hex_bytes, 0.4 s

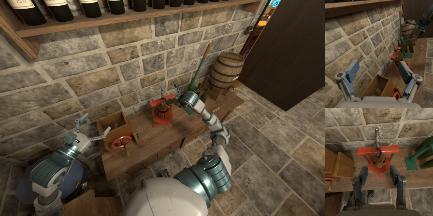R 73 577 526, -33 71 63, 88 0 47, 58. L -281 422 259, 37 7 93, 83 43 -36, 96. Base. Camera 1697, 0 79 62, 100 0 0

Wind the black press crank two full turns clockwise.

7DB7FB9797F47917F5762800800800800800800000800800800
